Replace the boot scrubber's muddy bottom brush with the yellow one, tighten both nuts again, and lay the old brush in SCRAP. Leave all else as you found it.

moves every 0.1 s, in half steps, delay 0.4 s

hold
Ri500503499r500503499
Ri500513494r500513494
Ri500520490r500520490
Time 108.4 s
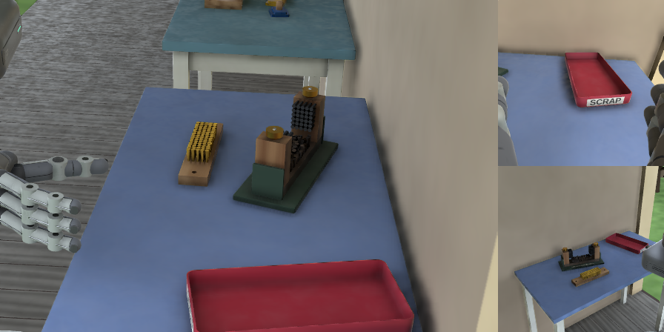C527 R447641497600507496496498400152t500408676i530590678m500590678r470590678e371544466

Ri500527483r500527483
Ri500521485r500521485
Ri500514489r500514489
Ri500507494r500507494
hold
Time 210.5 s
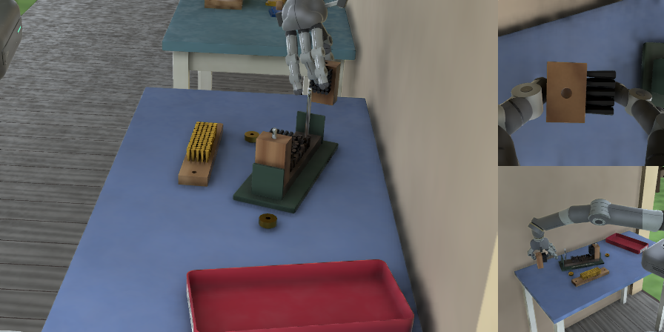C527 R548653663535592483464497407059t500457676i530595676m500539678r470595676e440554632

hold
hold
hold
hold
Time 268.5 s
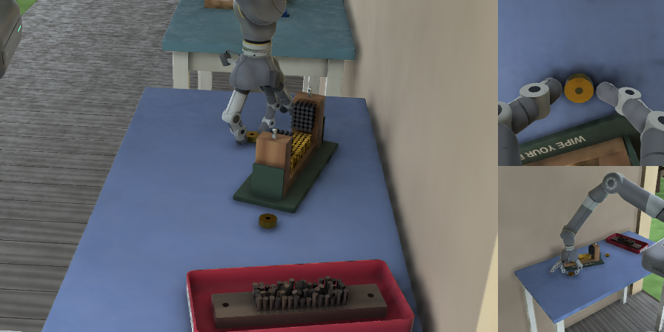C527 R510675631499600500573500568036t500467675i530624658m500527677r470619662e461531591

Rt500506500m500495500
R500500500500500500500t500503499m500496499
R500500500t500508497i500495504m500488496r500503497
R500498500t500513495i500493506m500480492r500499501
R500488500t500514495i500493506m500478491r500496503
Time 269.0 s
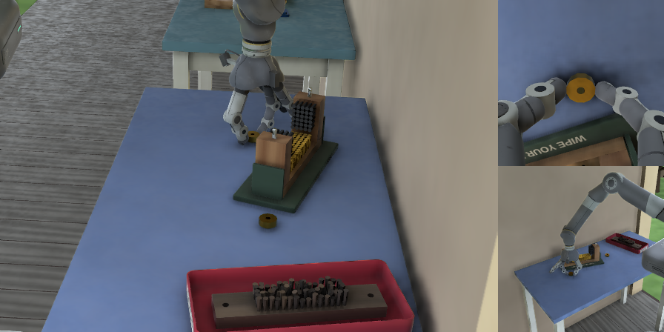C527 R510675631500600500573500568029t500473676i530625657m500525678r470618662e461530591

R500474500500498500500t500514495i500492506m500478491r500494504
R503456497500482500500i500492506m500478492r500494504
R509442496500462500500i500492506r500492505
R515436496500442500500i500492505r500492505
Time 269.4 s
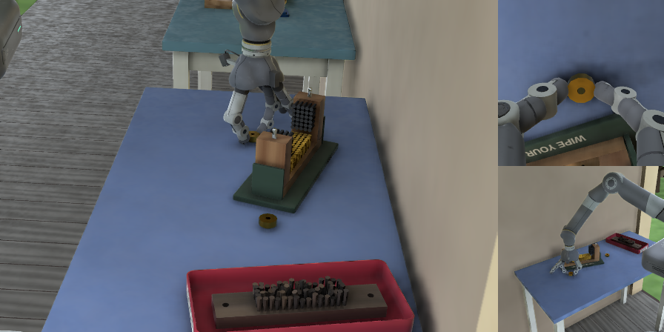C527 R510675631500600500573500568025t500475675i530621660m500523678r470617664e461530591

R521436492500430500500i500492505r500492505
R525438491500424500500i500493504r500493504
R527440491499422502500i500493504
R529440490499422502500
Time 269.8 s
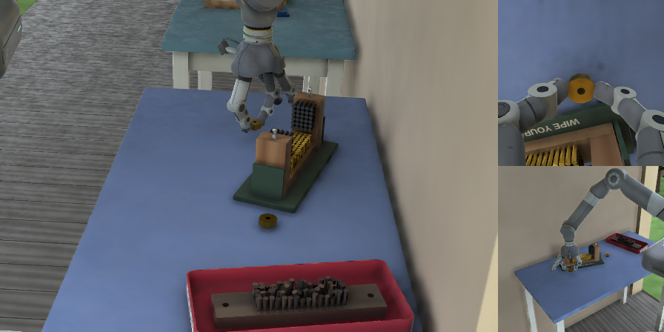C527 R511666631500600500562500578024t500475675i530612667m500523677r470610669e459525587

R530442490500424500500i500496502r500497501
R530442490500424500500
R532442489500422500500i500497501r500497501
R534444489500422500500r500497501
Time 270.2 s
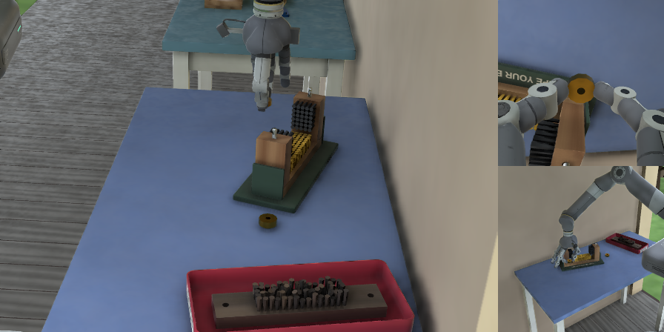C527 R516653629500600500510500600024t500475675i530603673m500523678r470601674e459520579

R536448488500422500500i500497501r500497501
R540450487500424500500
R542454487500426500500e511516480
R542468485500432500500
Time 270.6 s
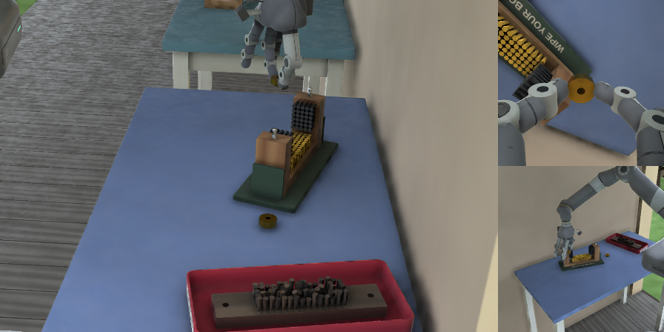C527 R523639627500600500452500588024t500475675i530598675m500523678r470597675e459518572

R540486485500444500500
R527512491500460500500
R515530496499474498500
R506524498499488498500
